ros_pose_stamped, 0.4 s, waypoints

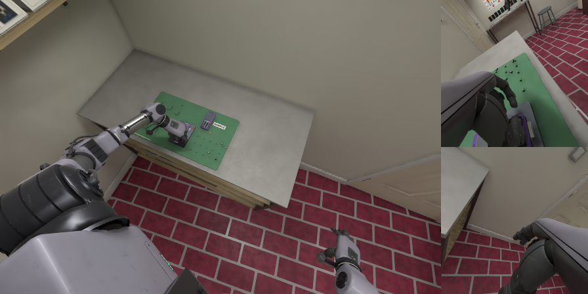R 428 -318 131, 0 0 -100, 100 0 0, 96, tips 15 -12 123, 26 105 124, 5 106 125, -16 106 122, -40 102 103. L 328 469 36, -3 -5 -100, -50 87 -3, 7, tips 15 -30 108, 22 -62 110, 5 -43 72, -11 -40 64, -27 -38 58. Base. Head 45 68. Camera 201 40 889, 27 27 -92, 70 -71 0
right_pose: {position: {x: 0.4282, y: -0.3184, z: 0.1307}, orientation: {x: -0.707, y: -0.707, z: 0.001, w: 0.001}}
right_gripper: {position: 0.0960}
right_thumb: {thumb_x: 0.0150, thumb_y: -0.0120, thumb_z: 0.1231}
right_index: {index_x: 0.0259, index_y: 0.1055, index_z: 0.1244}
right_middle: {middle_x: 0.0050, middle_y: 0.1062, middle_z: 0.1253}
right_ring: {ring_x: -0.0161, ring_y: 0.1062, ring_z: 0.1217}
right_little: {little_x: -0.0397, little_y: 0.1020, little_z: 0.1032}
left_pose: {position: {x: 0.3283, y: 0.4692, z: 0.0360}, orientation: {x: 0.256, y: -0.966, z: 0.022, w: 0.021}}
left_gripper: {position: 0.0072}
left_thumb: {thumb_x: 0.0152, thumb_y: -0.0304, thumb_z: 0.1084}
left_index: {index_x: 0.0222, index_y: -0.0620, index_z: 0.1097}
left_middle: {middle_x: 0.0050, middle_y: -0.0433, middle_z: 0.0725}
left_ring: {ring_x: -0.0113, ring_y: -0.0397, ring_z: 0.0643}
left_little: {little_x: -0.0272, little_y: -0.0381, little_z: 0.0585}
base: {forward: 0.0000, left: 0.0000, turn_left: 0.000}
head: {pan: 0.777, tilt: 1.181}

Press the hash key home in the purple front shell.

right_pose: {position: {x: 0.4283, y: -0.3189, z: 0.1308}, orientation: {x: -0.707, y: -0.707, z: 0.001, w: 0.001}}
right_thumb: {thumb_x: 0.0150, thumb_y: -0.0119, thumb_z: 0.1231}
right_index: {index_x: 0.0259, index_y: 0.1054, index_z: 0.1244}
right_ring: {ring_x: -0.0161, ring_y: 0.1062, ring_z: 0.1218}
left_pose: {position: {x: 0.3315, y: 0.4613, z: 0.0257}, orientation: {x: 0.256, y: -0.966, z: 0.032, w: 0.017}}
left_thumb: {thumb_x: 0.0151, thumb_y: -0.0301, thumb_z: 0.1085}
left_index: {index_x: 0.0219, index_y: -0.0621, index_z: 0.1097}
left_middle: {middle_x: 0.0050, middle_y: -0.0433, middle_z: 0.0743}
left_ring: {ring_x: -0.0113, ring_y: -0.0397, ring_z: 0.0658}
left_little: {little_x: -0.0272, little_y: -0.0371, little_z: 0.0598}
base: {forward: 0.0001, left: 0.0000, turn_left: 0.000}
